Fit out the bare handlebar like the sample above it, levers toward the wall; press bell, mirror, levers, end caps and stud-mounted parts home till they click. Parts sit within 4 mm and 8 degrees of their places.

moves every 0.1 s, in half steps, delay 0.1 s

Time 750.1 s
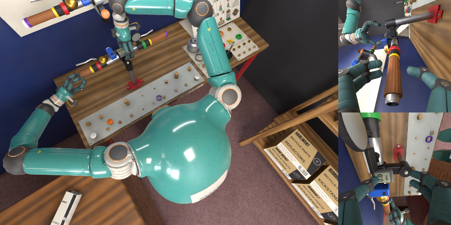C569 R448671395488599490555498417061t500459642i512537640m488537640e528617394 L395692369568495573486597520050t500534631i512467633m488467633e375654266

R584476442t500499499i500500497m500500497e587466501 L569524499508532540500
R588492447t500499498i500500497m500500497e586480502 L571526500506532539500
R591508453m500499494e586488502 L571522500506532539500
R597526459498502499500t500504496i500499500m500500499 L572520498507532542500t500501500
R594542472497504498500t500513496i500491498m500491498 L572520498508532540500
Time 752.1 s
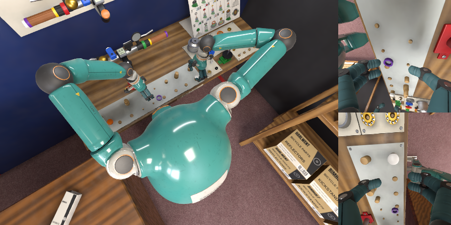C569 R541717394492600494553499415052t500465632i512534633m488534633e614636382 L474719364532595501460512591055t500537633i512465635m488464635e414614321

R528520515 L570522494505528536500
L560520495506524532500
L534512498503514518500
L511504498501506506500
hold
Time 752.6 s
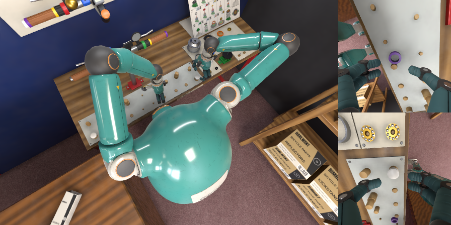C569 R546721396493600495553500415052t500465632i512534633m488534633e617638378 L488724363506600501478500598055t500537633i512465635m488464635e450606331

hold
hold
hold
hold
hold
L499498502
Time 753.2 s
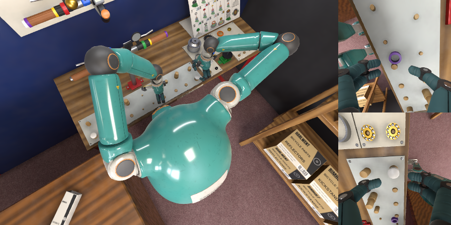C569 R546721396493600496553500415052t500465632i512534633m488534633e617638378 L488724363507600502479500598055t500537633i512465635m488464635e450606330

hold
L500498500
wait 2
R497516501t500505498i500496498m500496498 L498518499t500497498i500504496m500505496
R496532502t500513498i500488498m500488498 L496536500t500487496i500512496m500512496
R496538502t500512498m500488498 L497542501m500512496
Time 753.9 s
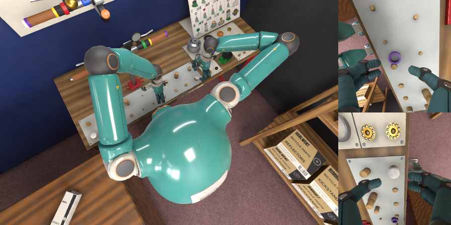C569 R546722396493600496553500415051t500466632i512533633m488533633e617637379 L488725363507600502479500598054t500536633i512465634m488465634e450607331

R494536501i500490499m500490499 L499540502i500510499m500510499
R496532500t500506499i500494499 L500536500i500506499
R498528499i500494500m500495500 L501530498t500495500i500502500m500502500
R501516498t500499500m500495500 L500516500t500492498i500502498m500502498
R501506498t500504496i500493497m500494497 L500506500t500484494i500508496m500508496
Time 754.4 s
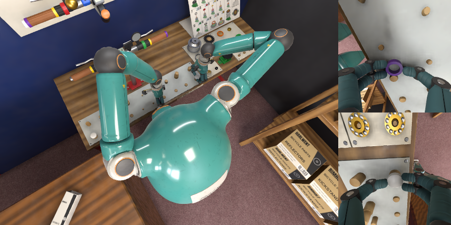C569 R545731397493600495553500415025t500478630i512521631m488521631e613638384 L487735363507600501479500598029t500524629i512478631m488478631e453613335

Rt500513491i500487492m500489493 Lt500479488i500515493m500515492
Rt500520487i500483490m500485491 Lt500478486i500518492m500517491
Rt500517490i500486492m500488493 Lt500479487i500517493
Rt500515493i500486494m500488496 Lt500480488m500516492
Rt500512495i500488495m500491497 Lt500481489i500516494
